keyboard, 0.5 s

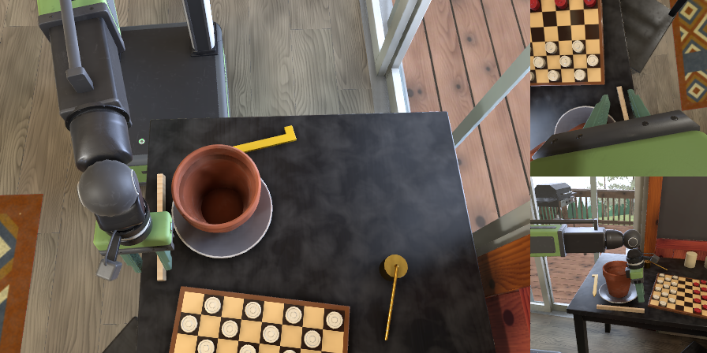R -193 809 147, 2 98 -20, -100 0 -9, 41. Camera 896, 1 93 36, 100 -1 0

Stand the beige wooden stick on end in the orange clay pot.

> f38 k1
